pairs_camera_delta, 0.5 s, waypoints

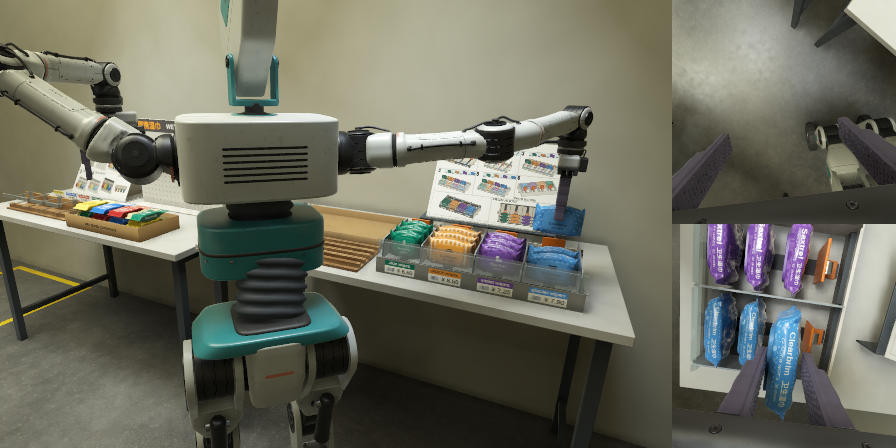R 616 -28 1215, -2 95 30, 44 -26 86, 40. L -599 -137 1209, -2 95 30, 95 -8 31, 128. Base. Camera 531, 2 -95 -30

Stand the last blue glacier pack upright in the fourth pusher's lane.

R: position x=-1 y=+69 z=+23 rotation rx=+0.0 ry=+0.1 rz=+0.0 grip=-2 | L: position x=+0 y=+0 z=+0 | base forward=+0 left=+0 turn_left=+0.0
